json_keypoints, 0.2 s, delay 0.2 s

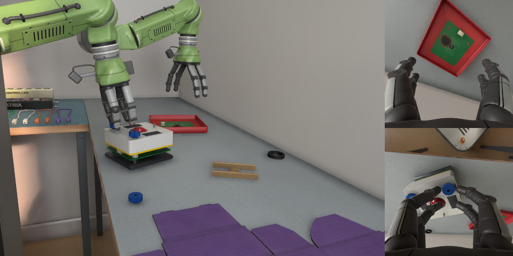R 303 103 93, 15 14 -98, -66 75 0, 29, tips 19 -22 146, 18 23 147, -18 22 147, -18 -21 146. L 367 454 127, 0 0 -100, -85 53 0, 126, tips 18 73 147, 18 -73 147, -18 -73 147, -18 73 147. Base. Camera 632 -545 270, -22 94 -26, 97 24 4
{"right": {"points": [284.5, 86.6, 210.4, 318.6, 84.9, 92.8, 286.5, 121.3, 93.0], "thumb": [18.6, -22.0, 146.2], "index": [18.4, 22.6, 146.7], "middle": [-18.4, 21.6, 146.7], "ring": [-18.4, -21.4, 146.4]}, "left": {"points": [366.8, 453.7, 246.6, 305.0, 492.0, 126.4, 429.2, 415.1, 126.8], "thumb": [18.2, 73.4, 146.6], "index": [18.4, -72.6, 146.9], "middle": [-18.4, -72.5, 146.6], "ring": [-18.4, 72.8, 146.9]}, "base": [0.0, 0.0, 0.000]}

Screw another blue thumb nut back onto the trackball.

{"right": {"points": [291.5, 84.2, 210.2, 312.1, 111.1, 92.5, 264.0, 105.3, 92.8], "thumb": [18.6, -22.5, 146.2], "index": [18.4, 22.2, 146.8], "middle": [-18.4, 20.9, 146.7], "ring": [-18.4, -21.6, 146.3]}, "left": {"points": [366.6, 453.4, 246.8, 304.8, 491.8, 126.7, 429.0, 414.9, 127.0], "thumb": [18.2, 73.3, 146.6], "index": [18.4, -72.4, 147.1], "middle": [-18.4, -72.4, 146.8], "ring": [-18.4, 72.9, 146.9]}}
